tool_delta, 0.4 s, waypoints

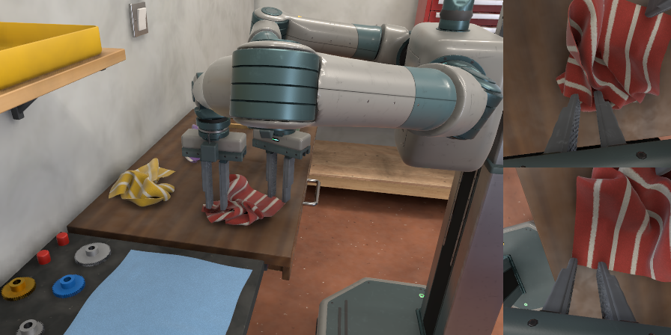R 70 505 869, 0 100 0, -82 0 57, 30. L -75 483 790, 0 100 -1, 98 -1 -21, 22. Base. Camera 1333, 0 45 89, 100 -1 0

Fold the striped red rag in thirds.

R500499506499500500499 L500500508500500500500 B500500500
